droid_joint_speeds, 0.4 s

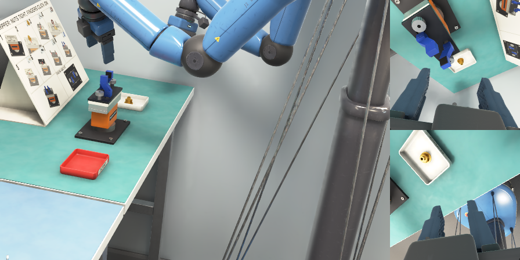R joints 21 2 118 18 -114 17, 437 -284 1017, 16 24 -96, -47 -83 -29, 34. L joints -11 29 89 31 -110 74, 577 12 1095, 0 -49 -87, 77 -55 31, 68. Torso joints 805. Base. Camera 120 1462 1541, 11 -91 -39, -98 -17 12

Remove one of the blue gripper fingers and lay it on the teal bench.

[-0.25, 0.33, -0.42, 0.70, 0.01, 1.60, 0.63, 0.56, -0.29, -0.11, 0.81, 0.20, 0.92, 0.64, 0.000, 0.000, 0.000, 0.000]
